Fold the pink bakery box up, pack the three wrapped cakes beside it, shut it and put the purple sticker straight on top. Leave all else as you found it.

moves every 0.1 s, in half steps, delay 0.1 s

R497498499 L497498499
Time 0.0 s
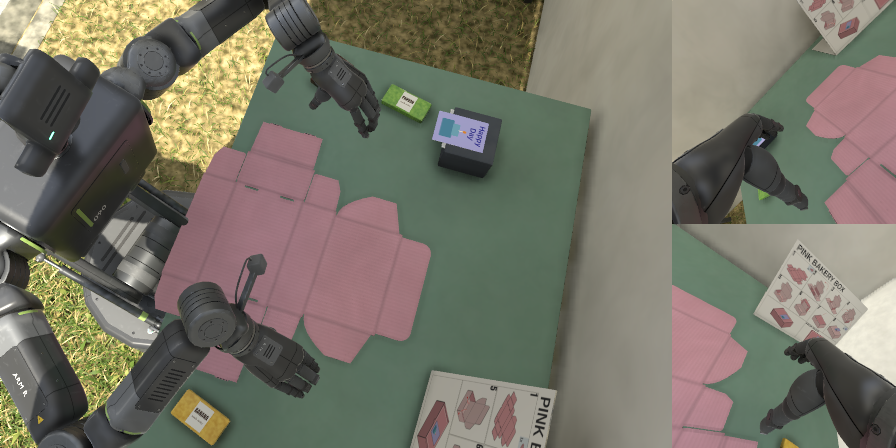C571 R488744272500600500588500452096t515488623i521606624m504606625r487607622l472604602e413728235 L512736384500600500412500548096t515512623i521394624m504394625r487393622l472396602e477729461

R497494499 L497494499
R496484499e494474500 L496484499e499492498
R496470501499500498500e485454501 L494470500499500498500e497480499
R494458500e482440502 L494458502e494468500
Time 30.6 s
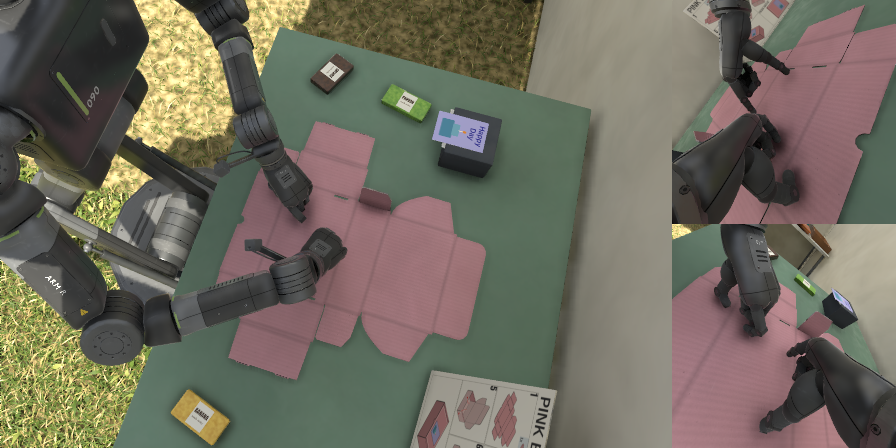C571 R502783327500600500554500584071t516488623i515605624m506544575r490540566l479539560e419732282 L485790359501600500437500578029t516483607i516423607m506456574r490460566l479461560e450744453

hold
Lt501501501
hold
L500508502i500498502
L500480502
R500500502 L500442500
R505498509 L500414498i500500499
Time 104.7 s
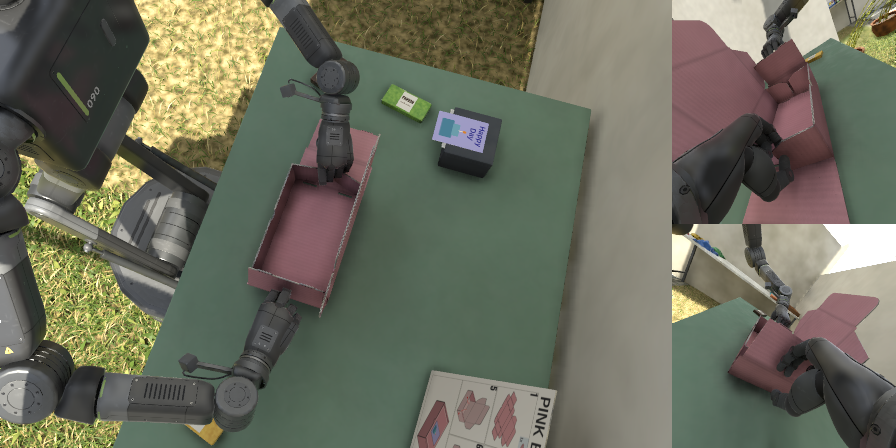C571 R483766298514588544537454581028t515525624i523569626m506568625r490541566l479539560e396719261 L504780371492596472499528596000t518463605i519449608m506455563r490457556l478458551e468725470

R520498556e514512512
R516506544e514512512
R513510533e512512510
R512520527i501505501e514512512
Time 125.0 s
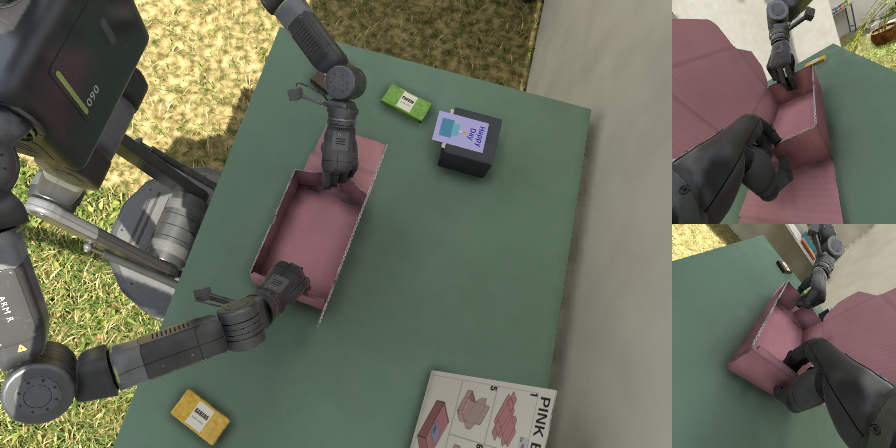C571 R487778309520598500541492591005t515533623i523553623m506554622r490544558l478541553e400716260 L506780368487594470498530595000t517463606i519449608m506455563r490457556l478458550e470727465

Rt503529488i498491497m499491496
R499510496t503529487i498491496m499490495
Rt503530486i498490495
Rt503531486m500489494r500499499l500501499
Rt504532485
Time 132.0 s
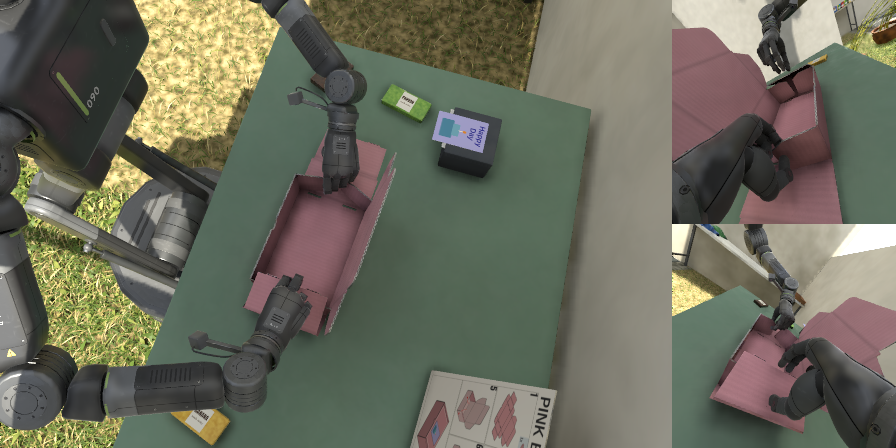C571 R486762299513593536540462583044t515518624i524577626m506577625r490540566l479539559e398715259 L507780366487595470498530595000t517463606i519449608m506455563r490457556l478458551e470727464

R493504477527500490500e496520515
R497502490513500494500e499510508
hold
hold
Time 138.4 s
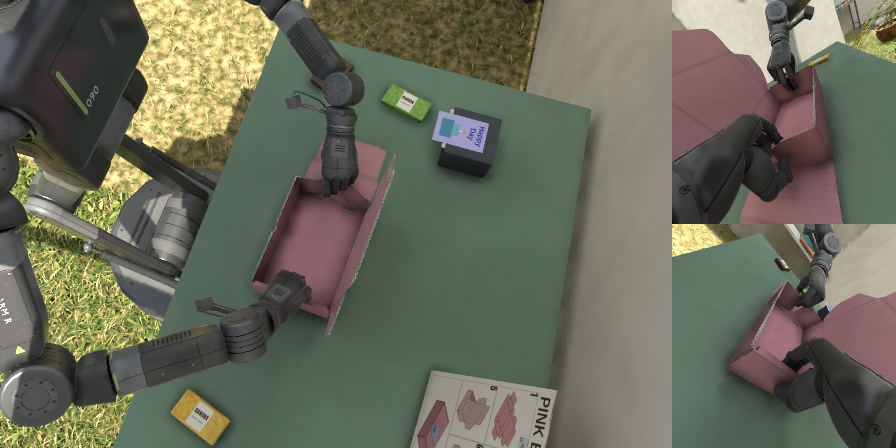C571 R488777304519598500542492590004t515535623i524552624m505554623r490543557l478541551e400715259 L507780364490594469497531595000t516463605i519449608m506454562r490457556l478458550e470728463

Lm500502502r500501501l501500502
Lt502498500i501503498m500501501l500500501
Rm500487493r499500499 L482528503506502511500t500499500i500501500m500500501r500500501
L482526503506502515500t500501500i500499500r500499500l500499500
L482526503506504517500i500499500
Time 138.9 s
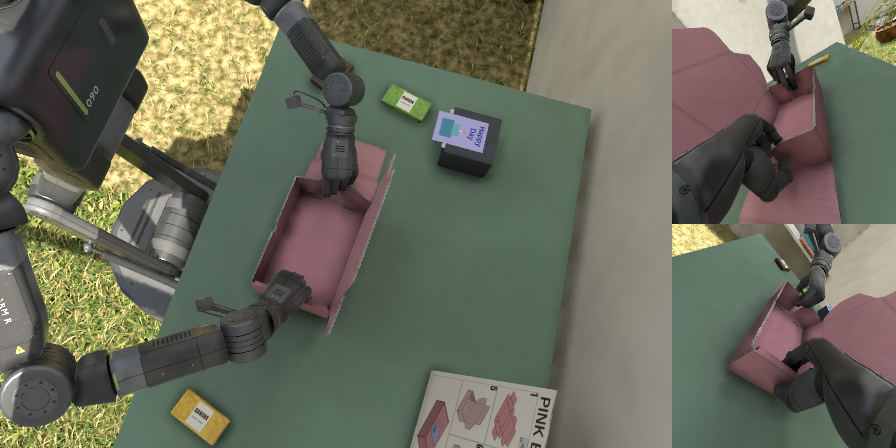C571 R488777304519598500542492590003t515535623i524553624m508554623r490543556l478541551e400715259 L506780364488594470497530595000t516464606i519448609m506453562r490457556l478459551e470728463

L486526504506504515500t500502500i500498500m500500501
L486526504508502513500t500503500i500497500
L486526504506502511500t500501500i499497500m500501502r500501500l500501501
Lt500499500
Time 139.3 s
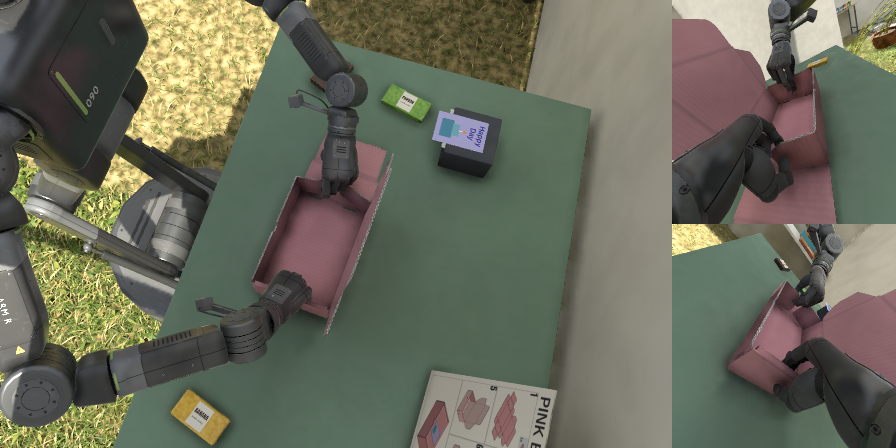C571 R488777304519598500542492590003t516535623i524552624m509554623r489543556l478541551e400715260 L505780364483594472495528596002t516466606i519445609m506453562r490456556l478458550e471727462

Lt500497500
Lt500498500
Lm500502502
Ri497491496m496487492 L486528504505502507500l501499501
L484528504506502511500
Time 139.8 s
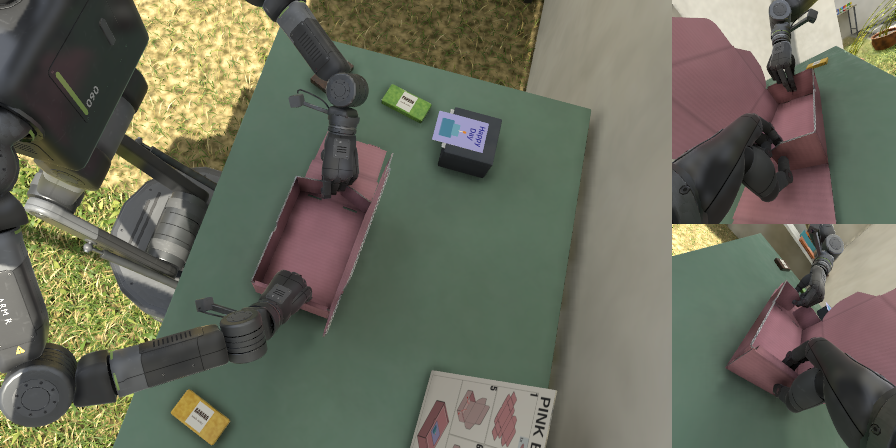C571 R488777304519598500542492590003t516535623i524553624m509554623r489543556l478541551e400715259 L505780364482594471495528596000t516464606i518444609m506453562r490457557l477459550e471727461

L482530504506504513500
L478530505506504513500
L478532505506502513500m500502502
hold
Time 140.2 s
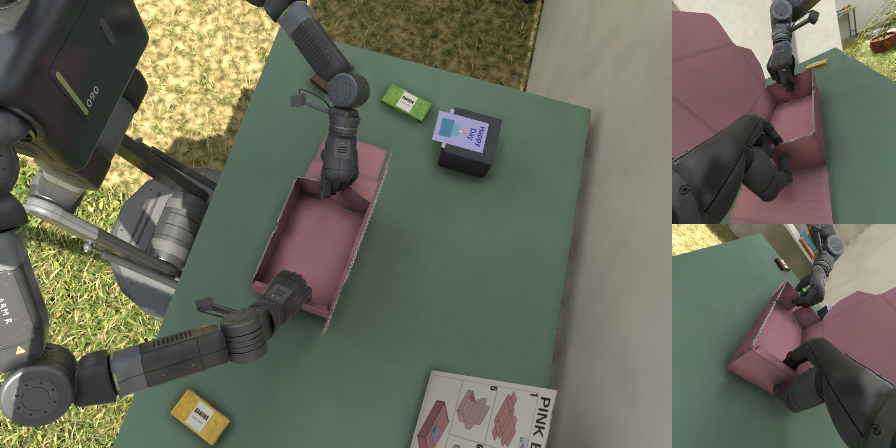C571 R488777304519598501542492590003t516535623i523553624m509554622r489543556l478541551e400715260 L504780364478594473494527596000t516464606i518444609m506454562r490457557l478459551e472727461

hold
Ll500499501
R502508500500500500500i498492496m496486491 L485530506t502498501i501504499m500503513r500503509l501502510
R502514500498500498500 Lt502496501i501505499m500502512l501502509
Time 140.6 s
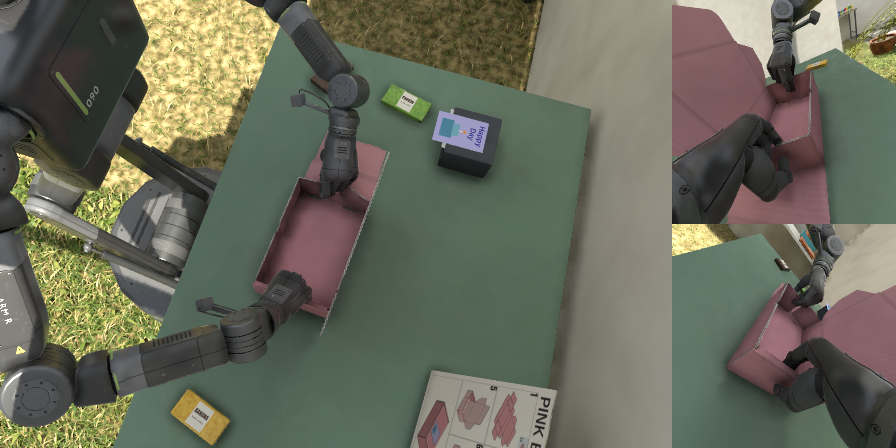C571 R488777304519598500542492590003t515535623i523553624m509554622r489543556l478541551e400715260 L504780364477593473494526596000t516464606i518444609m506454563r490457557l478459551e472727461

R502520502495500497500 Li500502499
R504526501495500497500 Lt500496500
R504532499496500501500t504530486i498489495m498490496 Lt500500499i501507496l500500501
R504534499499500506500 L490534503t501494496i503513492m500501503r500499500l500500499
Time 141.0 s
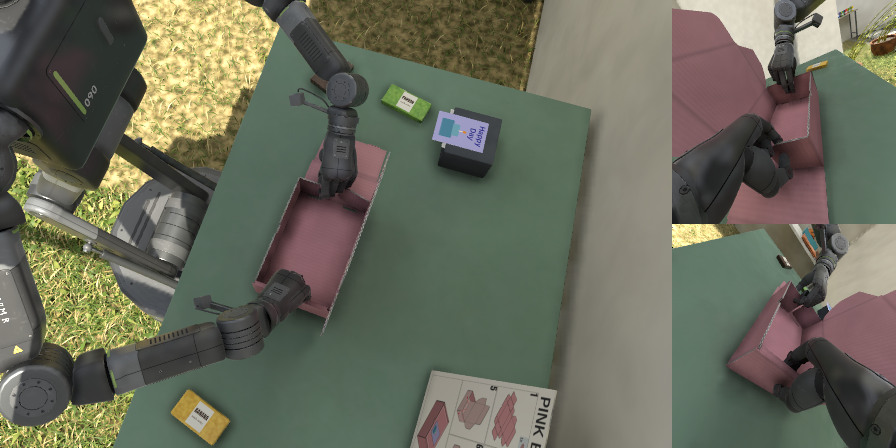C571 R488778304522598497542493591003t515535623i522553623m507554622r489544556l478541551e400716260 L504779364477593472493527596000t518459606i518441611m507455570r490460564l479461559e472727461

R504534499502500512500 L492532503t502489492i504519487m500501500r500499498l500500498
R506532499505502518500 L492530503t503484489i505523483m500500498r500500497l501500497
R508532497507502521500 L494528503m500500498r500500497l501499497
R508532497509500523500e530506512 Lm500500498
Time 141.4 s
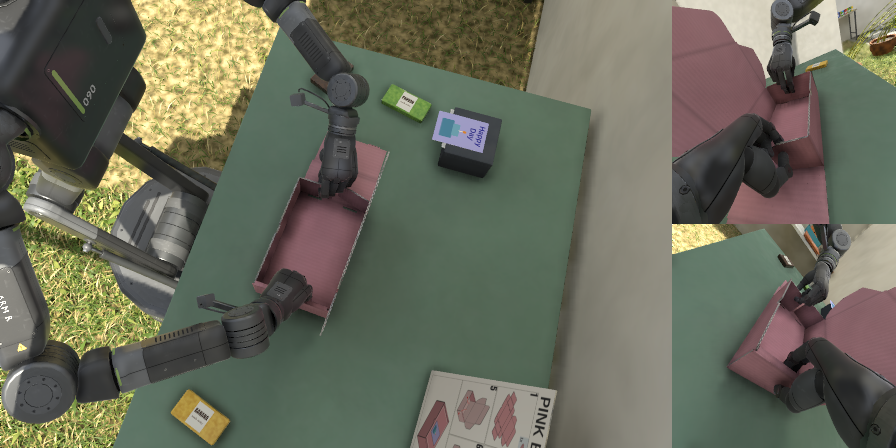C571 R488778305515599497542496591004t515534623i521552623m506553622r489544555l478541551e402716260 L504779364476593473494526596000t518458604i519444610m507455567r490460562l479461556e472727460

R507530495512500525500 Lm500500498r500499497l501499498
R509530495512502525500 Lm500500498l500499498
R507530495511502523500 L492526499
Li505520485m500501499r500499498l500500498
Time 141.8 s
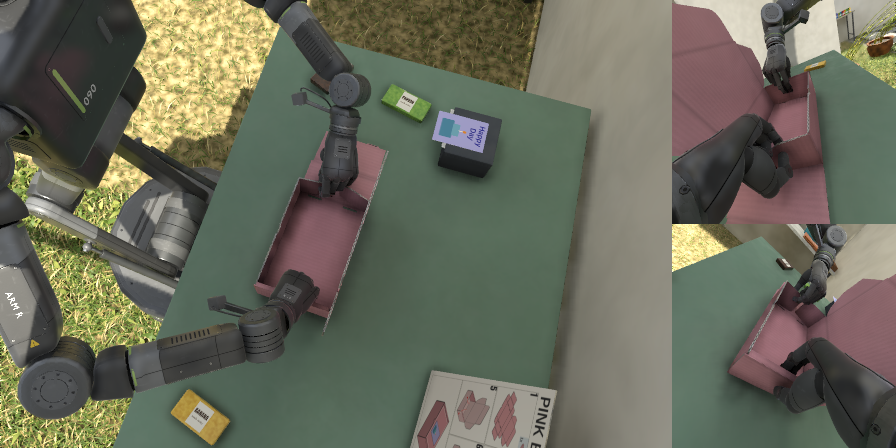C571 R489778305504600501542497591004t514532623i521550623m506552622r490543554l478541551e408715261 L504779365475593473494526596000t518459604i518445609m507453564r490459559l479460553e472727460

R499532496r500500502
Lt502484491r500499498l500499498
hold
hold
R503532494508502515500 L492522499
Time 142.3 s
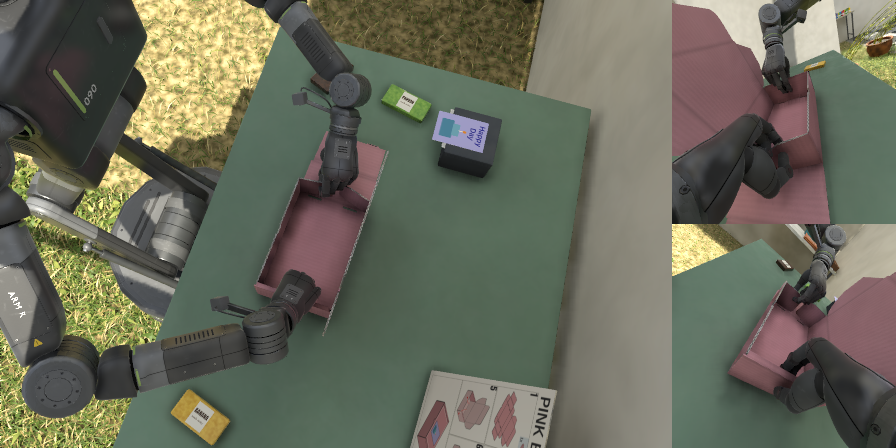C571 R489778305502600502542497591004t513532624i521550623m506551622r490543554l478541551e409715262 L504780365475593474494526596000t518459603i519445609m507453563r490458557l478459551e472727460

R507532493508500517500 L490520499
R507532491509500519500
R505532491511502519500
R501532494511502519500
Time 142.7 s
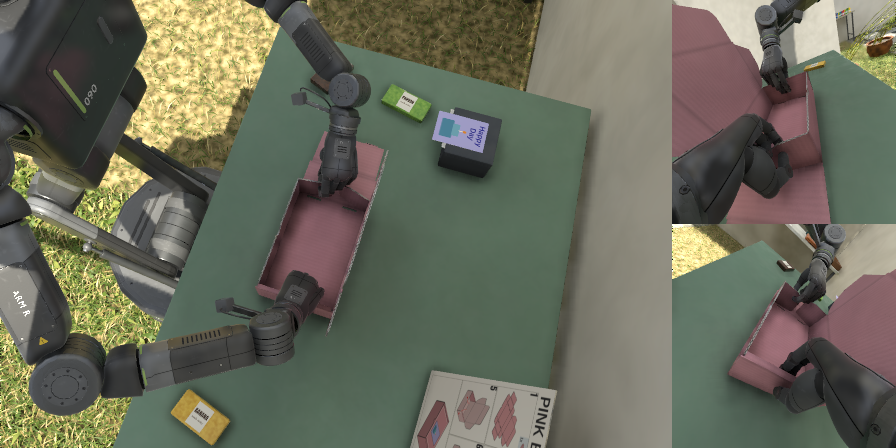C571 R490777304498600503540498592004t514531624i521550622m506551622r490543553l478541551e412715263 L503779365475593474494526596000t518459604i519445609m507454563r490458556l478459551e472727460

R503532492510504517500i500492496
hold
hold
hold
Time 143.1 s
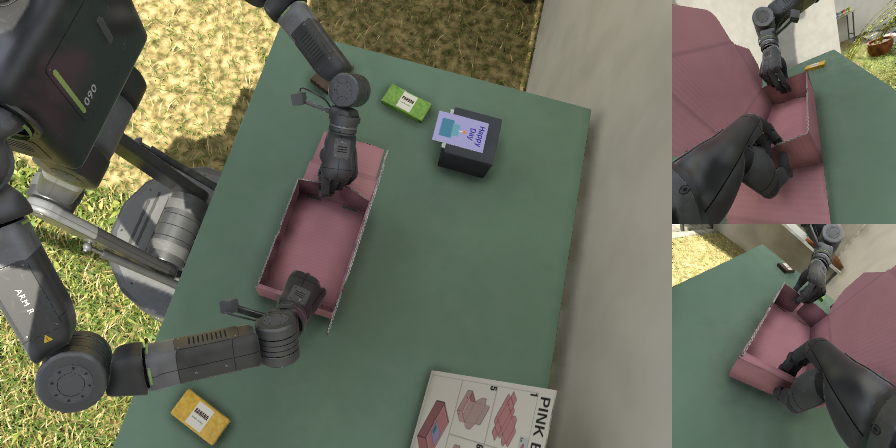C571 R490777305495600504540498592004t513531624i522549622m506550622r490543553l478541551e414715264 L503779365475593474494526596000t518459604i519445609m507454563r490458556l478459551e472727460

R503534492507502509500t505529489i499496498m500496498
R503534490507500507500t504524492i499498499m500498499
R503534490507502505500t503521493i500499500m500500499
R503534492505502503500t503518494i500501500m500501500
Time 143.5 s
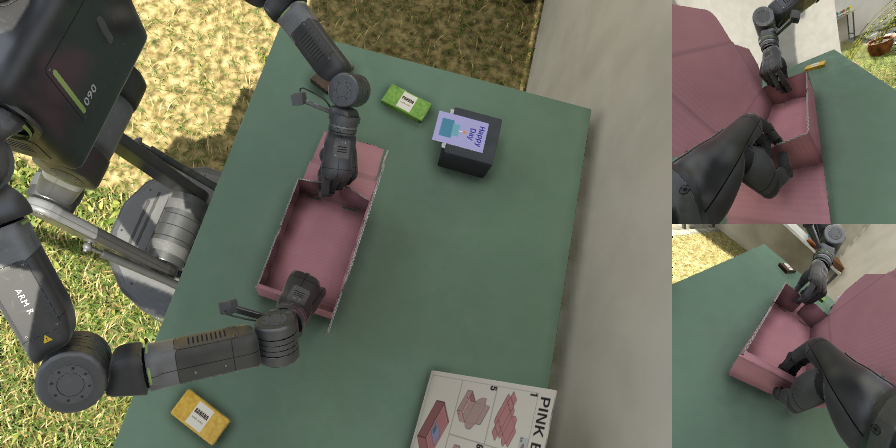C571 R491777304497600503539498592005t514531624i522549622m506551622r490543553l478541551e414715263 L503779365475593474494526596000t518458604i518445609m507454563r490458556l478459551e472727460

R499532492505502505500t502517495 L494520499
Rt501515496i500501500m500501501
Rt501514496
R497532494
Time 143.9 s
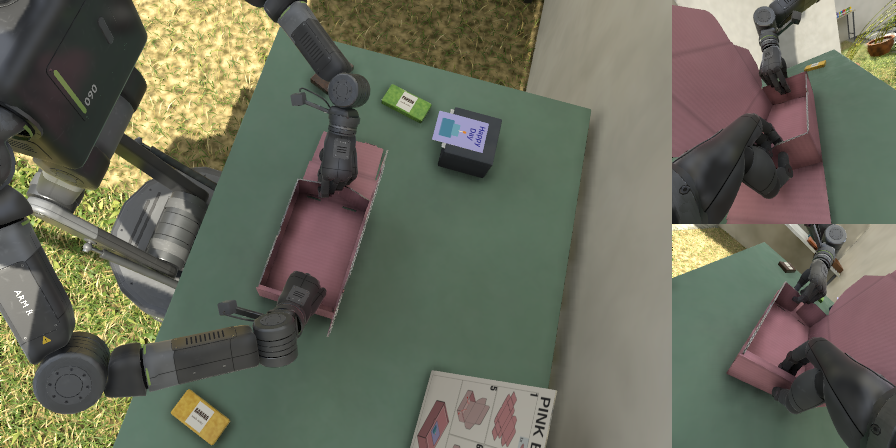C571 R491778304499600503538498592007t515530624i523551623m506553623r490543553l478541551e413715263 L503779365475593474494526596000t518458604i518445609m507454563r490458556l478459551e472727460

Rt501513497i500501501m500501501
R495540495t501512497
R495548495t501511497m500501500
Ri500501500m500501500
R491548493t501512497m500501500
hold
